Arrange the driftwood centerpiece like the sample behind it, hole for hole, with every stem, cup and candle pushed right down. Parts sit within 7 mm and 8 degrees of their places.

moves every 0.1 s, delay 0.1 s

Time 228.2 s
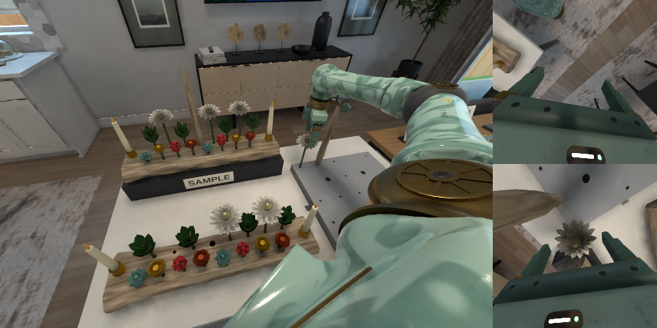C544 R564615399502600499490499401098e590547335 L376576208500600500428500431110e395539140 E457544

R499519499
R500512499
R500507500
R501504500
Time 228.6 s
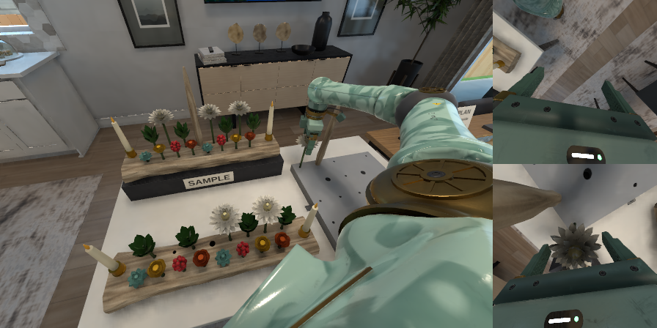C544 R563621399502600499490499401098e589549335 L376576208500600500428500431110e395539140 E457544

hold
R500501500
R500501500500500500481
hold
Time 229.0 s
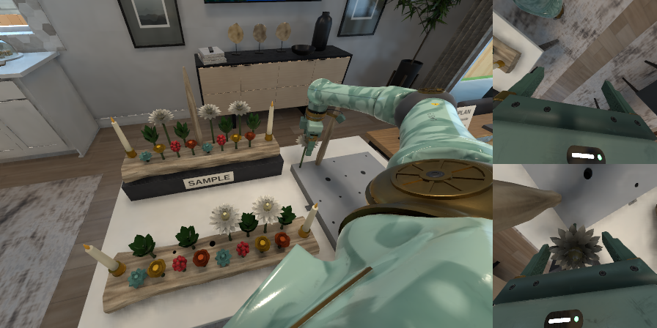C544 R563621399502600499490499401098e589549335 L376576208500600500428500431110e395539140 E457544

hold
hold
R500500500
R500494500500500500496
R500486500
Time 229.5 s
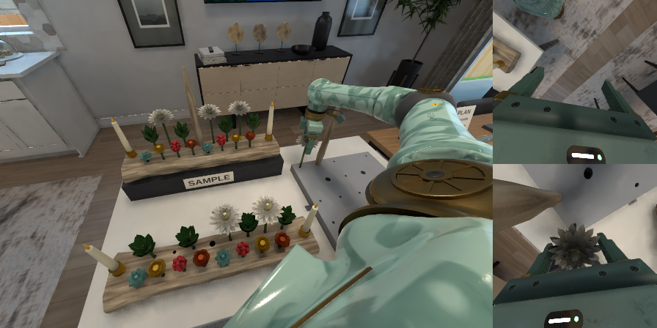C544 R563621399503600499490499401081e589549335 L376576208500600500428500431110e395539140 E457544

R500478499
R500473499
R497469498
R490467494
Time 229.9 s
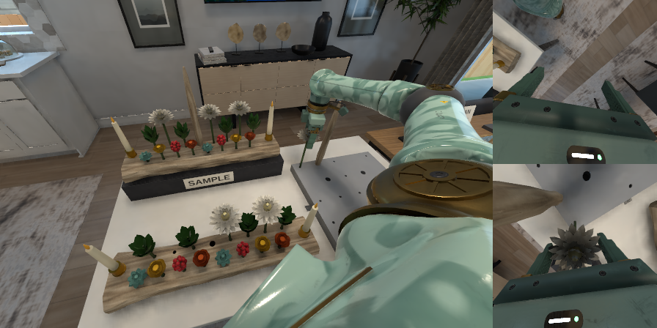C544 R563611399502600499490500401081e591546334 L376576208500600500428500431110e395539140 E457544

R476474486
R461484478
R453493473
R451498472
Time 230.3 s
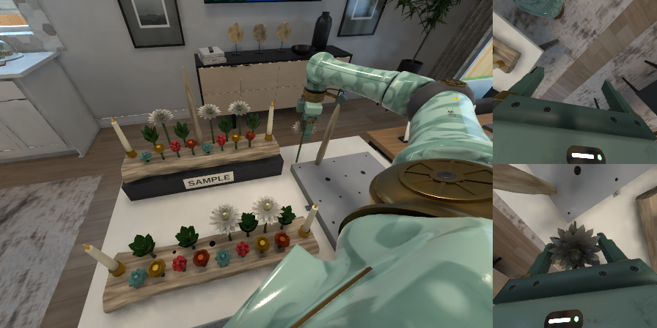C544 R551601393503600500490500401081e591544334 L376576208500600500428500431110e395539140 E457544

R451500472
R451500472
R450500472e484503510
R450500472
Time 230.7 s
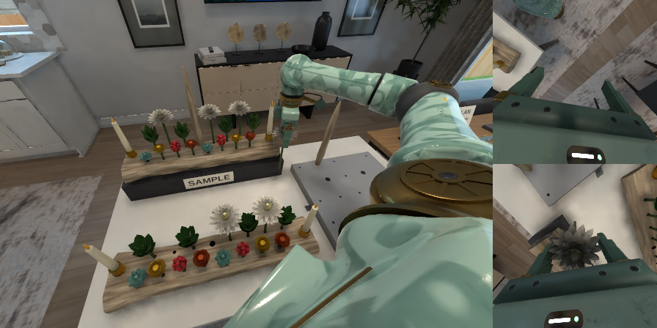C544 R531601381503600500490500401081e585546338 L376576208500600500428500431110e395539140 E457544

R451500472
R452500471
R451500472
R451500472
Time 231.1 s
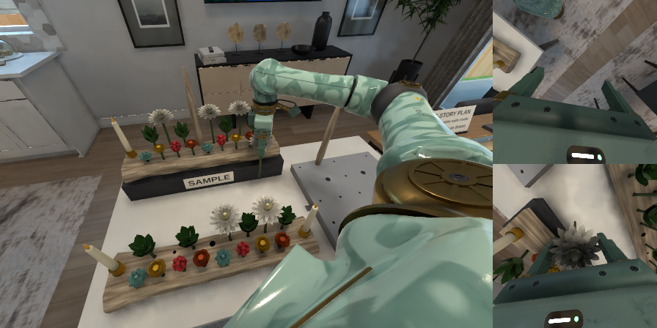C544 R508600369502600500489501401081e574549343 L376576208500600500428500431110e395539140 E457544

R451500472
R452500472
R452499472
R452499471
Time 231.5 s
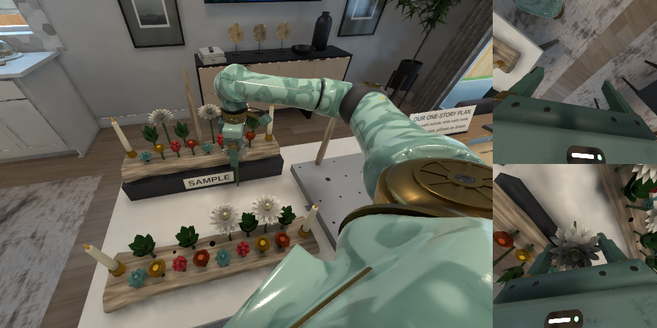C544 R487600357502600501490501401081e557550348 L376576208500600500428500431110e395539140 E457544

R453499469
R455500467
R458499464
R461500461
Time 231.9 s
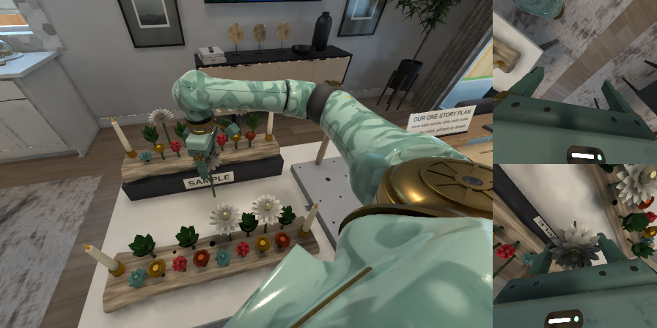C544 R471599346502600501490501401081e539550348 L376576208500600500428500431110e395539140 E457544

R464499457500500501500
R468500454
R472499452
R476500451
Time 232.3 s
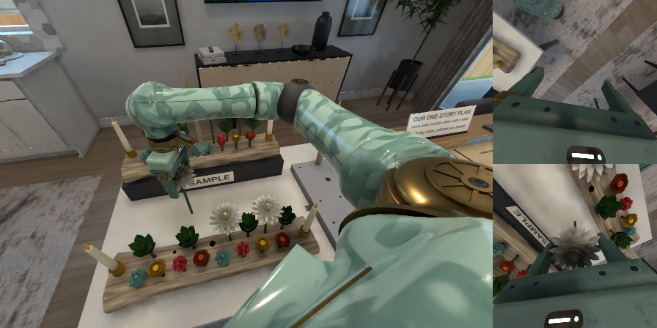C544 R454599326501600501489502401081e522548346 L376576208500600500428500431110e395539140 E457544

R480500451
R484502455e470498488
R490507469
R495511484
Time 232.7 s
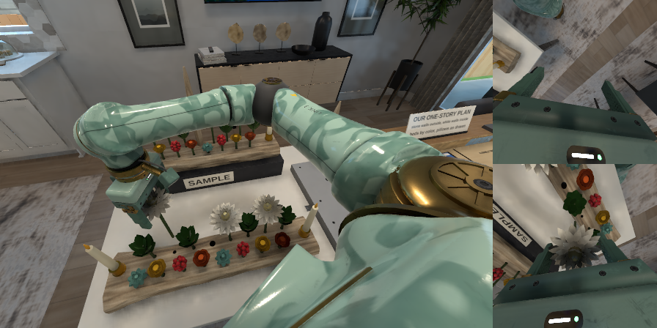C544 R448599309501600502489502401081e510548341 L376576208500600500428500431110e395539140 E457544

R499509495
hold
hold
hold
